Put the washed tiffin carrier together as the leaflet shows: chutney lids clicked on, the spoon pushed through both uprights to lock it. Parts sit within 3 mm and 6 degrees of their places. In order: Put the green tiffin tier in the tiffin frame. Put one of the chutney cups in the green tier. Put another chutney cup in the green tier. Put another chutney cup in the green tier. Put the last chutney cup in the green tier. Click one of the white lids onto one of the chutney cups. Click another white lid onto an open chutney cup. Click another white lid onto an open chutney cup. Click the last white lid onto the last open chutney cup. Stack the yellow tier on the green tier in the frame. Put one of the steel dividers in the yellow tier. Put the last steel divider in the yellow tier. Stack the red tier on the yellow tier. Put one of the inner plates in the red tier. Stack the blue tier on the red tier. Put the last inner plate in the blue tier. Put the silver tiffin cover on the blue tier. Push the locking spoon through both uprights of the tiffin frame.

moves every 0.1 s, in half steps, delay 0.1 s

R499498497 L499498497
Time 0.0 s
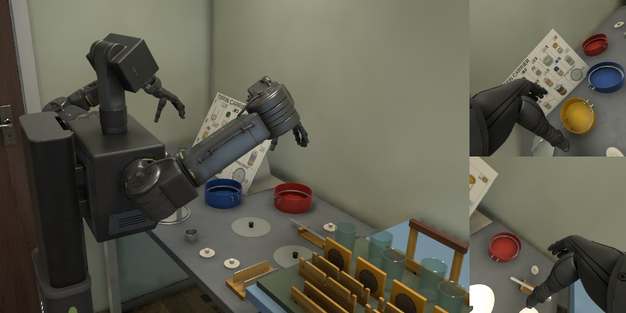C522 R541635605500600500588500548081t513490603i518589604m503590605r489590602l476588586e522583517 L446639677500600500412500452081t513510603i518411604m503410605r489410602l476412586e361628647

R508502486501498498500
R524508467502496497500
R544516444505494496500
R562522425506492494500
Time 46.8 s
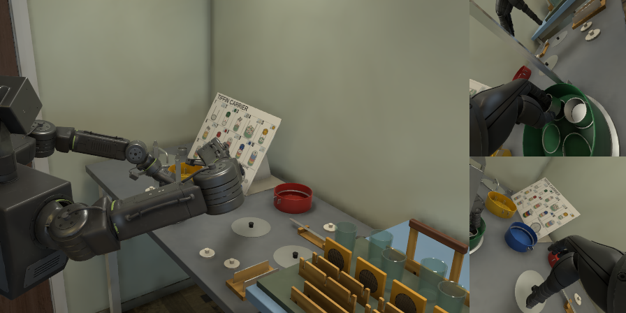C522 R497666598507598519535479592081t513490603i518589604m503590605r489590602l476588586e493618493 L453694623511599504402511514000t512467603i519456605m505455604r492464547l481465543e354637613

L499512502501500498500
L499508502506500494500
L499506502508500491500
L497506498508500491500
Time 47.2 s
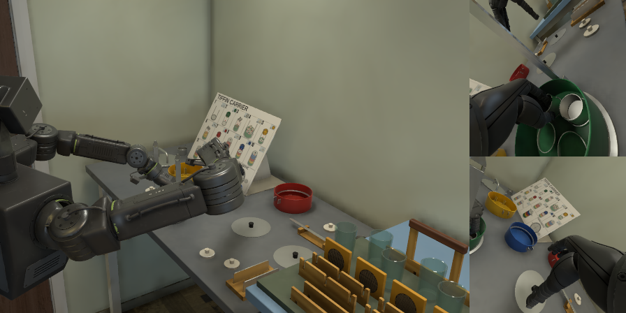C522 R497666598507598519535479592081t513490603i518589604m503590605r489590602l476588586e493618493 L454697623512599505402511514000t512467603i519456605m505455604r492464547l481465543e355639613

L496504495505500491500
L496504495504500493500
hold
L497500498
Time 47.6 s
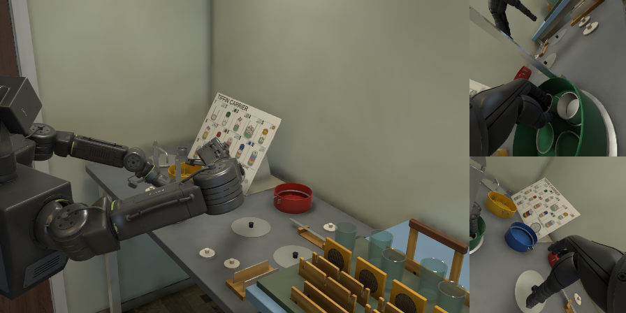C522 R497666598507598519535479592081t513490603i518589604m503590605r489590602l476588586e493618493 L454698623517598509402516514000t512467603i519456605m505455604r492464547l481465543e353639614

hold
hold
Lt500493498i500503499m500504499
Lt500501500i500501500m500501500
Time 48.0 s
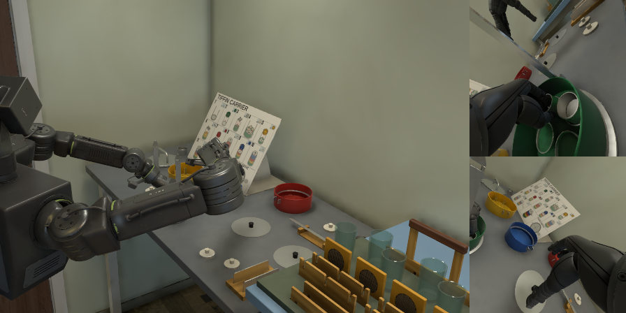C522 R497666598507598519535479592081t513490603i518589604m503590605r489590602l476588586e493618493 L454698623517598509402516514000t512467603i519456605m505455604r492464547l481465543e352639614

Li500499500m500499500
Lt500501500i500498500m500498500
Lt500501500i500497500m500497500
Lt500502500i500497500
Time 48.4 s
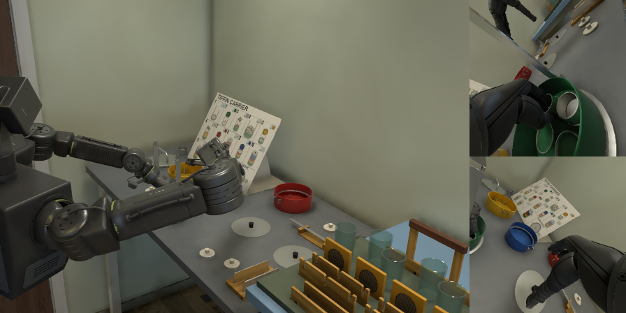C522 R497666598507598519535479592081t513490603i518589604m503590605r489590602l476588586e493618493 L454698623517598509402516514003t512469604i519454605m505453605r492464547l481465543e352639614

Lt500502500m500498500
Li500497500m500498500r500500501l500500501
Lt501502500i500497500m500498500l501502502
Lm500498500r500502505l501503503
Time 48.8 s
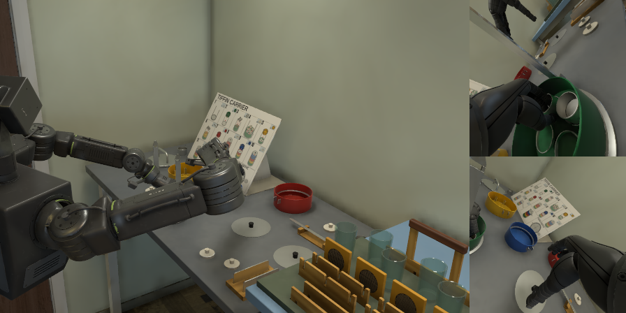C522 R497666598507598519535479592081t513490603i518589604m503590605r489590602l476588586e493618493 L454698623517598509402516514007t512471604i519451605m505451605r492464548l481465543e352639614

L498486499r500501503l500501503
L498460499t500501500m500499500r500503504l500500503
L491436495t500501500r500502503l500500502e490462501
L482422487t500501501i501499500r500501503
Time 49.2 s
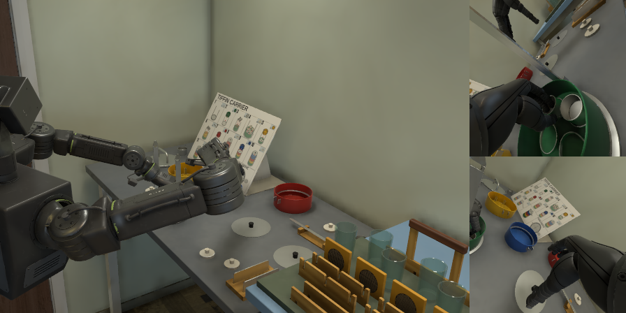C522 R497666598507598519535479592081t513490603i518589604m503590605r489590602l476588586e493618493 L454694623517598509402516514011t512472604i519449605m505449605r492466552l482467547e352638614

L459430471l500500501
L430454450l500500501
L405476449500498500500r500499501l500500501
L389488468499494502500l500500501e404460502
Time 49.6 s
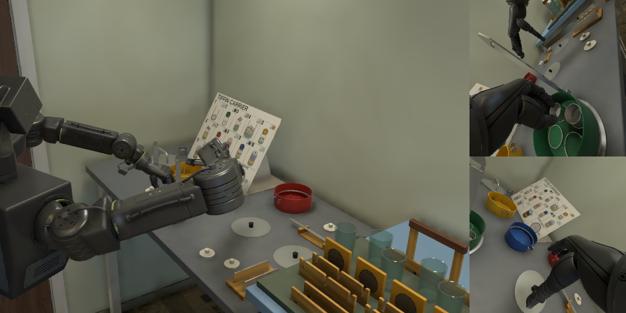C522 R497666598507598519535479592081t513490603i518589604m503590605r489590602l476588586e493618493 L446683618518598509402516514012t512473605i520448605m505449605r492467554l482467548e345629615

L390488506501486503500l501500501
L400486549501478505500
L411482578503472506500
L415482594502470508500l500500501
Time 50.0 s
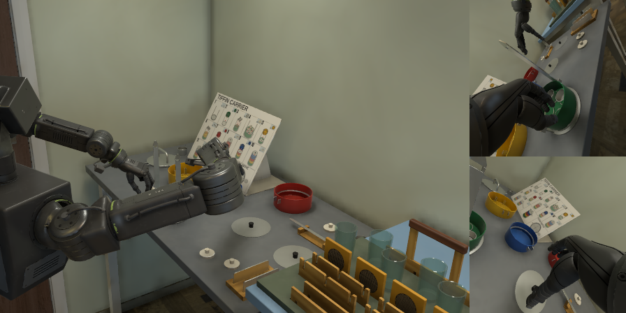C522 R497666598507598519535479592081t513490603i518589604m503590605r489590602l476588586e493618493 L428681620516598512401515505012t512473605i520448605m505449605r492466555l482467549e328623615

L417480600503470506500e439496490
L418480602503470506500e446496490
L418478602503470506500e453496489
L418478602503470506500e459502490
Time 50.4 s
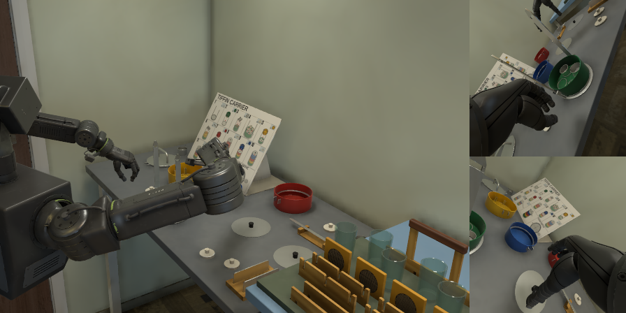C522 R497666598507598519535479592081t513490603i518589604m503590605r489590602l476588586e493618493 L413678638510598516401512487012t512473605i520448605m505449605r492466555l482467550e316622613

L419478601504470505500e464502491
L420480602504470505500e468504491
L420478602506470506500e481498493
L420478602506470506500
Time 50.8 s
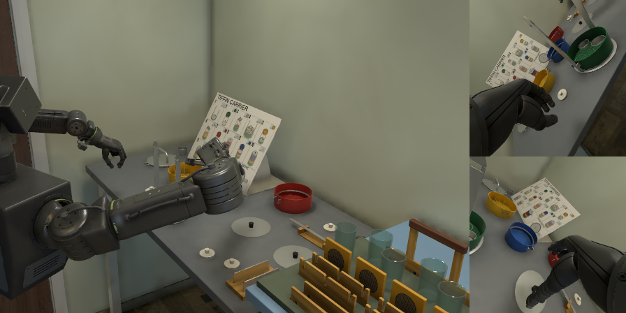C522 R497666598507598519535479592081t513490603i518589604m503590605r489590602l476588586e493617493 L399674656504598518405509470012t512473605i520448605m505449605r492466555l482467550e308623611

R499498497 L421478600506470506500
L421478600504470505500
L429482586504474505500
L445486567504480505500
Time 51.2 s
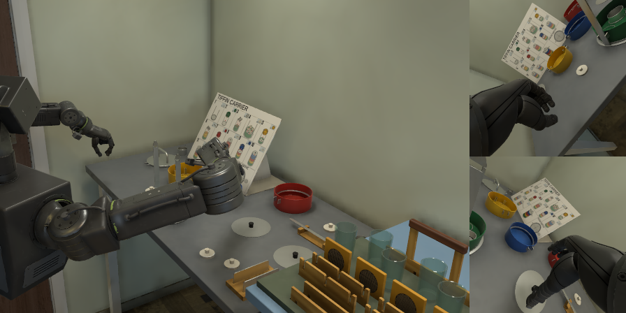C522 R497666598507598519535479592081t513490603i518589604m503590605r489590602l476588586e493618493 L385671674498598521412507454012t512473605i520448605m505449605r492466555l482467550e306623610

L466490543502488504500
L484494520
L494496506502498501500
L498498499
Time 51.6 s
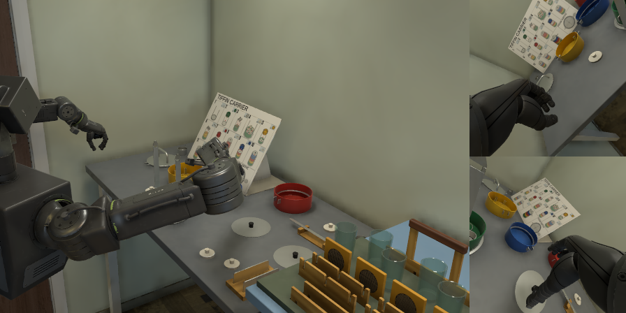C522 R497666598507598519535479592081t513490603i518589604m503590605r489590602l476588586e493618493 L379669681494598521415506448012t512473605i520448605m505449605r492466555l482467550e306624611

hold
hold
hold
hold
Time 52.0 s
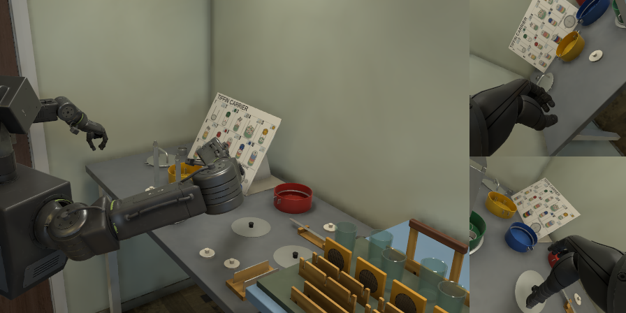C522 R497666598507598519535479592081t513490603i518589604m503590605r489590602l476588586e493618493 L379669682494597522415506448012t512473605i520448605m505449605r492466555l482467550e306624611

L502498497
hold
hold
L500498496
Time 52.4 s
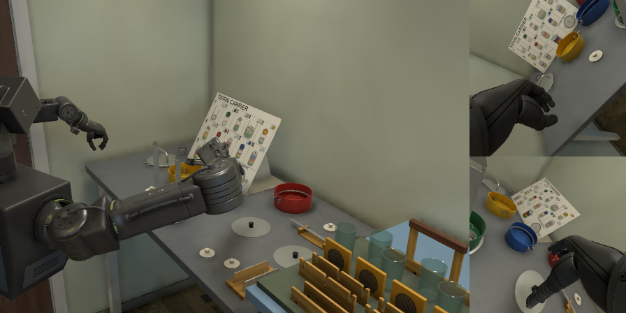C522 R497666598507598519535479592081t513490603i518589604m503590605r489590602l476588586e493618493 L379669681494597522415506448012t512473605i520448605m505449605r492466555l482467550e306624611

Le504494500
hold
hold
B505500497
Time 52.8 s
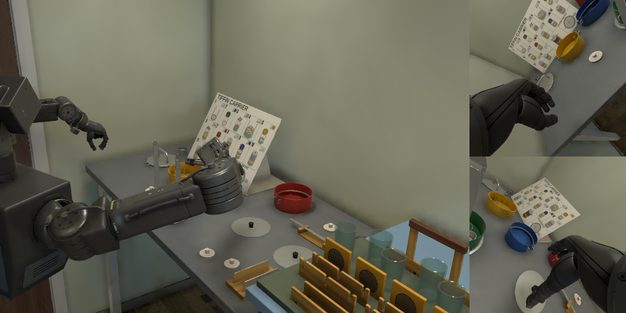C522 R497666598507598519535479592081t513490603i518589604m503590605r489590602l476588586e493618493 L379669681494597522415506448012t512473605i520448605m505449605r492466555l482467550e306623611

B513500492
B523500487
B532499482
B540499478
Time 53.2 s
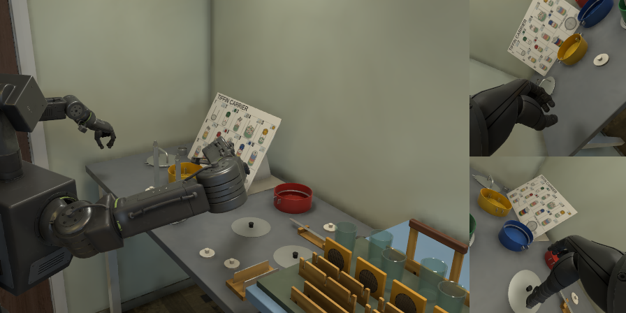C522 R503665600508598519537479591081t513490603i518589604m503590605r489590602l476588586e496618495 L388669686495597522414507450012t512473605i520448605m505449605r492466555l482467550e312623616

B547499474
B552498471
B554498469
B555498469
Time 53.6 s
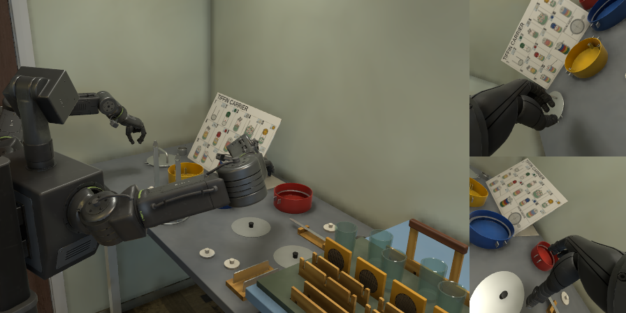C522 R523666606509598518544479587081t513490603i518589604m503590605r489590602l476588586e507618501 L415669701497597522410507457012t512473605i520448605m505449605r492466555l482467550e332623635

B555498469
B554498470
B550499472
B544499475
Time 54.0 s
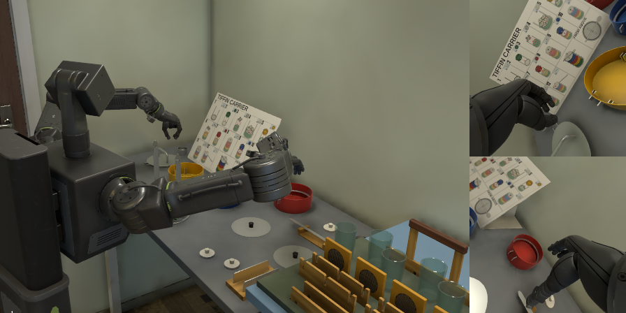C522 R546666610511598517552479583081t513490603i518589604m503590605r489590602l476588586e520618507 L447669714498597522406506465012t512473605i520448605m505449605r492466555l482467550e358623657

B536499479
B528499484
B519500489
B510500495
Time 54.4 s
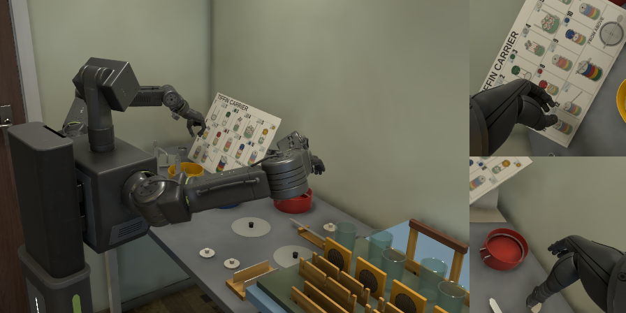C522 R560666611512598517556479580081t513490603i518589604m503590605r489590602l476588586e529617510 L467669721500597522405506471012t512473605i520448605m505449605r492466555l482467550e377623670

hold
hold
hold
hold
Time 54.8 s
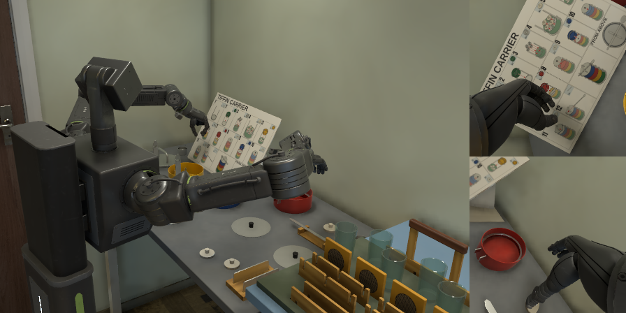C522 R561665611512598517557479580081t513490603i518589604m503590605r489590602l476588586e531617511 L469669722500597523404507471012t512473605i520448605m505449605r492466555l482467550e380623672

hold
hold
hold
L489500519502496501500t500501500i500499500m500498500
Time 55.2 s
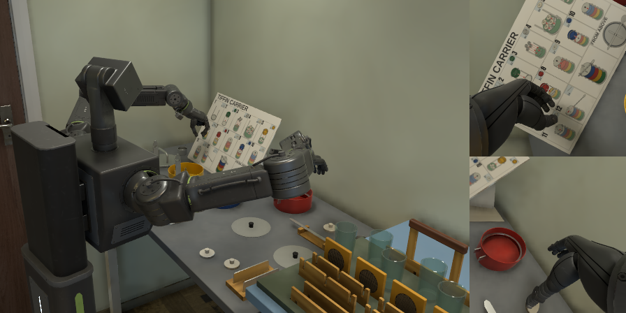C522 R561666611512598517557480580081t513490603i518589604m503590605r489590602l476588586e531618511 L469669722500597522404506471012t512473605i520448605m505449605r492466555l482467550e380623672

L477504544502490501500
L464510574503484502500
L456512592503480502500
L451514601503476502500
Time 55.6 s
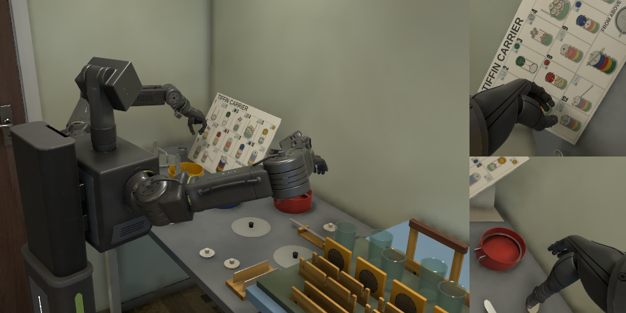C522 R561666611512598517557479580081t513490603i518589604m503590605r489590602l476588586e531618511 L465670731498597523406506465014t512474605i520447605m505447605r492466555l482467550e381624673

L452516604505476503500
L454528600505476503500e555522502
L456544592507476504500e561534503
L464564574507478504500e559546502
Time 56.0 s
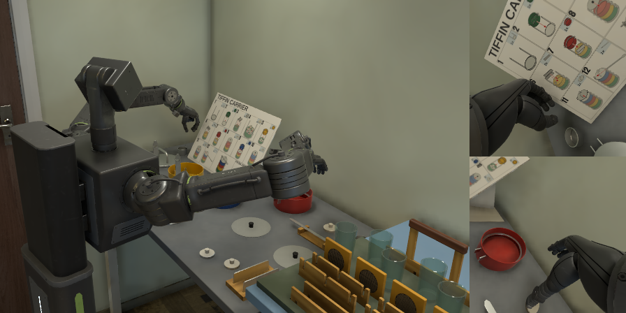C522 R561666611512598517557479580081t513490603i518589604m503590605r489590602l476588586e531618511 L456675749493597524412505453014t512474605i520447605m505447605r492466555l482467550e388628674

L473578554505480503500e556554500
L484576532
L491564516
L496540502
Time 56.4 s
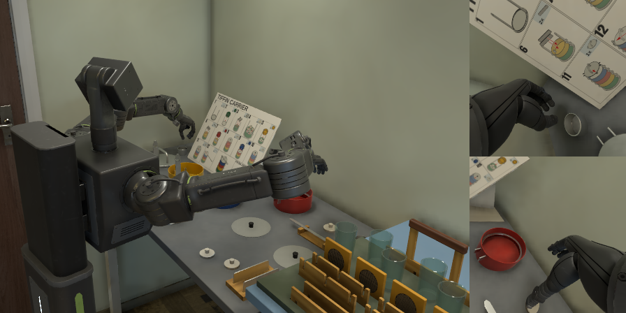C522 R561666611512598517557479580081t513490603i518589604m503590605r489590602l476588586e531618511 L452687758489596525417505444014t512474605i520447605m505447605r492466555l482467550e396636674

hold
hold
hold
hold
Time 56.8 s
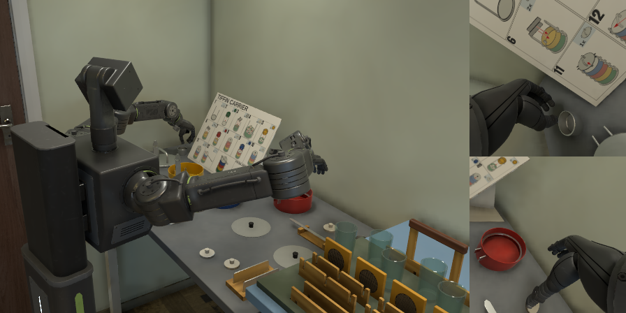C522 R561666611512598517557479580081t513490603i518589604m503590605r489590602l476588586e531618511 L452691759489596525417505444014t512474605i520447605m505447605r492466555l482467550e398639674

hold
L499518497
L499536497503498499500
L499548497
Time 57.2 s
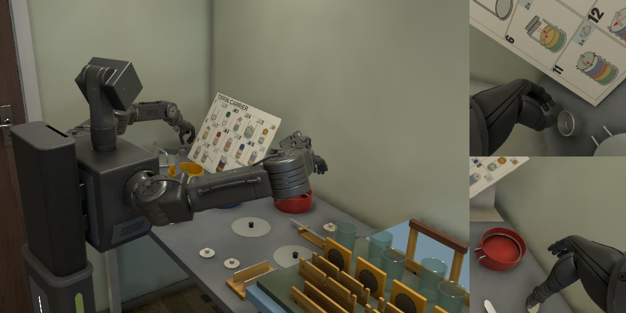C522 R561666611512598517557479580081t513490603i518589604m503590605r489590602l476588586e531618511 L452693759489596525417505444014t512474605i520447605m505447605r492466555l482467550e398640674

L499542497
L499526495500500500500
L500510496
hold
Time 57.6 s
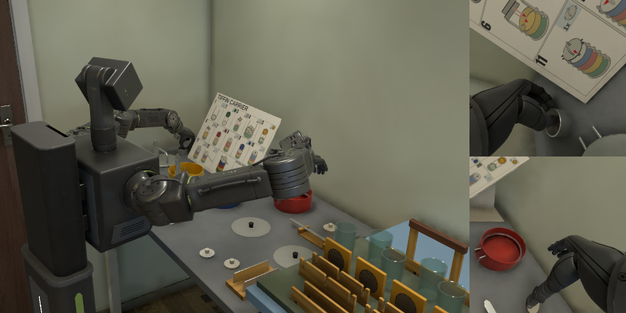C522 R561666611512598517557479580081t513490603i518589604m503590605r489590602l476588586e531618511 L452700759489596526418506443014t512474605i520447605m505447605r492466555l482467550e399644673

hold
L498498496
Lt501496500i500502500m500502500
Lt501494500i500504500m500504500
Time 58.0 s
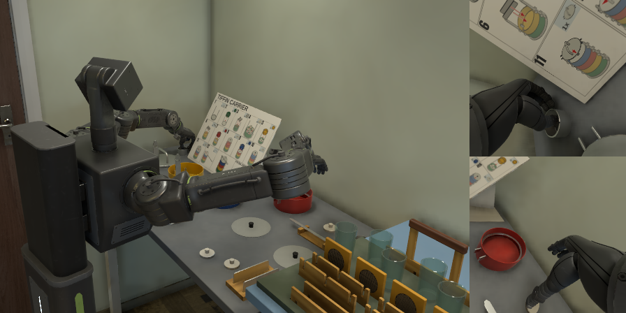C522 R561666611512598517557479580081t513490603i518589604m503590605r489590602l476588586e531618511 L452700759489596526418506443014t512474605i520447605m505447605r492466555l482467550e400644673

Lm500504500
Lt500495500i500504500m500505500
Lt500495500i500504500m500505500
Lt500495500i500504500m500505500
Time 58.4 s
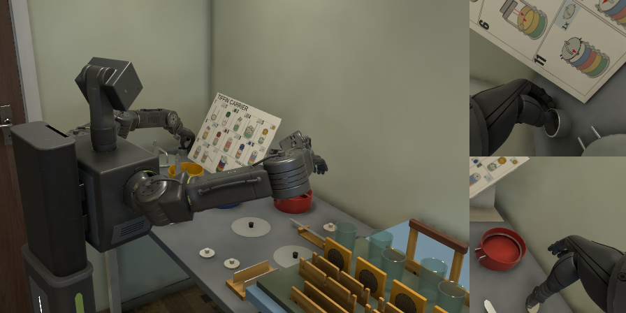C522 R561666611512598517557479580081t513490603i518589604m503590605r489590602l476588586e531618511 L452700759489596526418506443003t513468605i520452605m505452605r492466555l482467550e400644673

L499492495i499505500m500505500
L502470489t500499500i499505500m500501500
L504444481500502500500t500492497i499502499m500503498l500500499
L511424458500506500500t501485494i499504498m500505497r500500498l500500498
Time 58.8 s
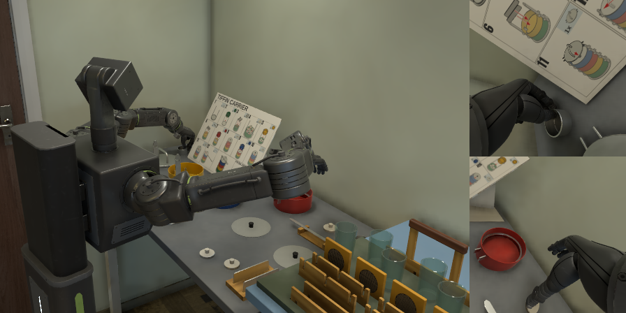C522 R561666611512598517557480580081t513490603i518589604m503590605r489590602l476588586e531618511 L452698759489596526418506443000t513466605i520456606m505455606r492466555l482467550e399643673

L516418433500508500500t502479491i498506497m499508496e436424502
L524432407500510500500t502482492i498507497m499508496r500500497l501500498e432426498
L528454392498512499500t502482492i498508496m499509495l501499498e439444494
L531472382497512501500i498509496r500500498e446470494
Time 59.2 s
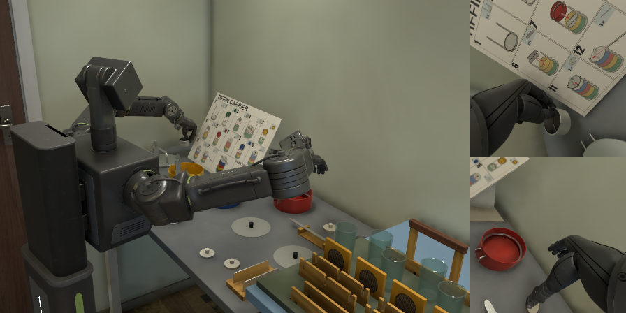C522 R561666611512598517557479580081t513490603i518589604m503590605r489590602l476588586e531617511 L456685747490596528415506447000t513463604i520455605m505455605r492466553l482467548e388631674

L532482380497512501500t501483493r500500498l500500498
L534484381497512501500
L533486387498512499500r500500498l500500498
L525490408498510499500
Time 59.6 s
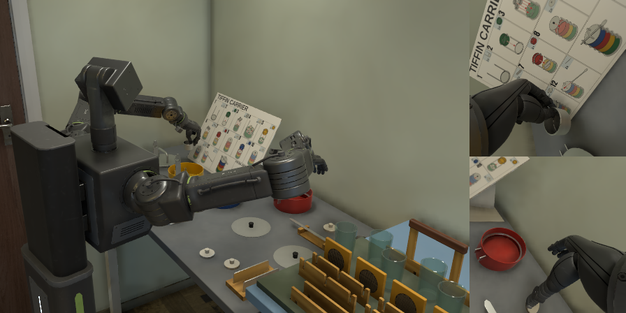C522 R561666611512598517557480580081t513490603i518589604m503590605r489590602l476588586e531618511 L462682727492596528412506454000t513463604i520455605m505455605r492466551l482467546e379626673

L518494432r500500498l500499498
L510496462497504501500
hold
L501498494r499499499l500499499
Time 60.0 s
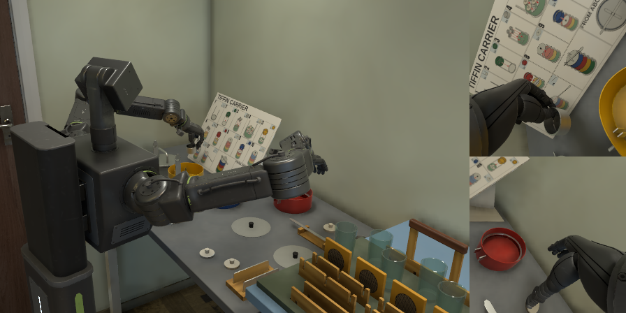C522 R561666611512598517557479580081t513490603i518589604m503590605r489590602l476588586e531618511 L465681716493596528410506457000t513463604i520455605m505455605r492466549l482466544e377625672

hold
hold
B498499503
Lm500508496r500499499 B490496514
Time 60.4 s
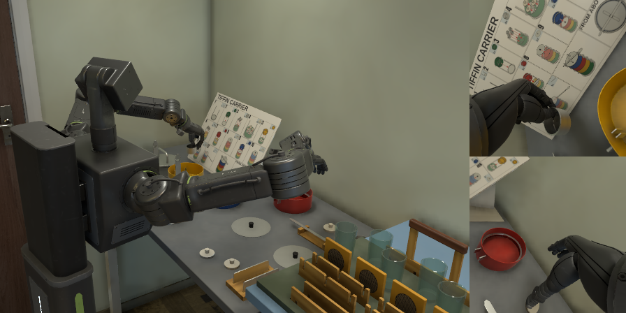C522 R561666611512598517557479580081t513490603i518589604m503590605r489590602l476588586e531618511 L465681716493596527410505457000t513463604i520455605m505455605r491465548l482465543e377625672

B480492529
B470488544
B462485556
B456482565
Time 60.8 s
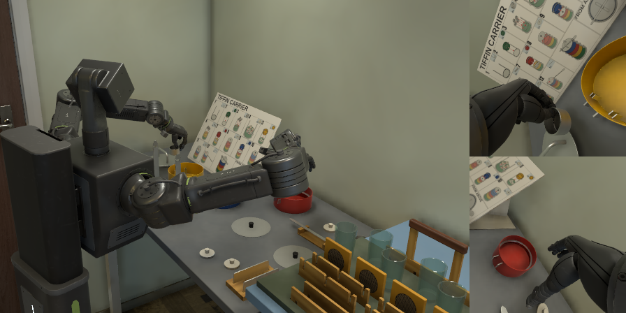C522 R550666617510598518549479585081t513490603i518589604m503590605r489590602l476588586e530617513 L444681712490596526414505449000t513463605i520455605m507455605r491465547l482465543e363625662

B452479570
B451478573
B452479572
B455480567
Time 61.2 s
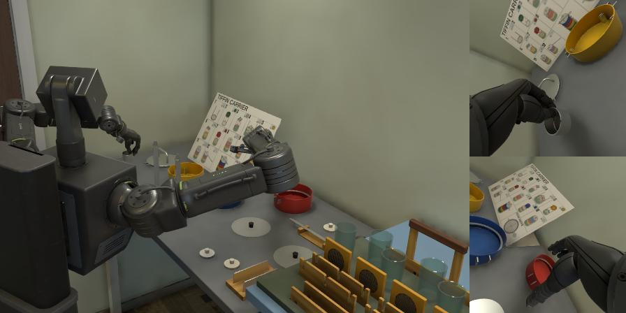C522 R524665624506598520530479593081t513490603i518589604m503590605r489590602l476588586e526618518 L401681695485596524427505432000t513463605i520455605m507455605r491465547l482465543e333625631

B460483559
B468487548
B477491534
B487495519
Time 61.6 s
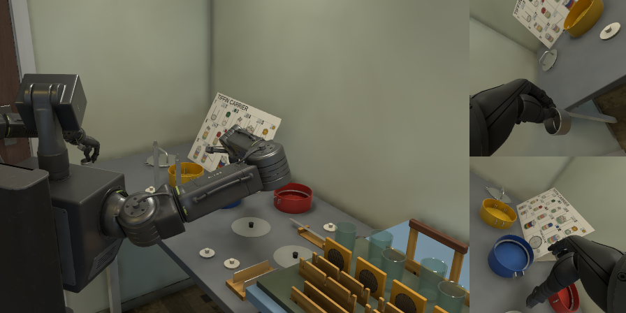C522 R503665625503598520515479597081t513490603i518589604m503590605r489590602l476588586e522618522 L370680675482596521439506421000t513463605i520455605m507455605r491465547l482465543e313625599

hold
hold
hold
Li499508497m498509495r500499500
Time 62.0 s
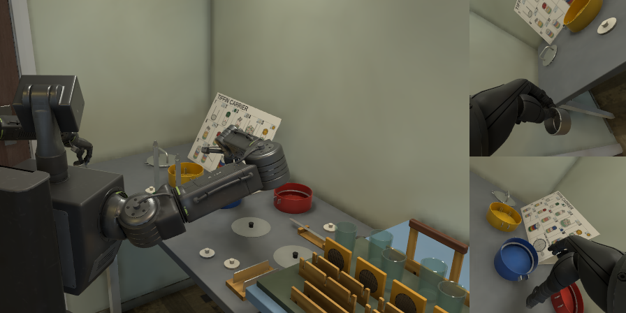C522 R501666626503598520513480597081t513490603i518589604m503590605r489590602l476588586e521618523 L367681673481596520441505420000t513463605i520455605m507455605r491465547l482465543e310625593

hold
hold
hold
Li497506497
